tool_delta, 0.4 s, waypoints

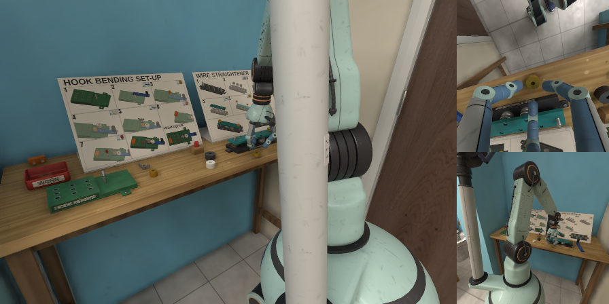R 111 313 782, -1 100 7, -98 -2 19, 38, tips 0 -28 146, 23 13 146, -23 13 146. Base. Camera 364, 1 41 91, 100 -2 0

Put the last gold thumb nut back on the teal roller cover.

R503499535502505500503t500499500i502501501m498501501 B500500500
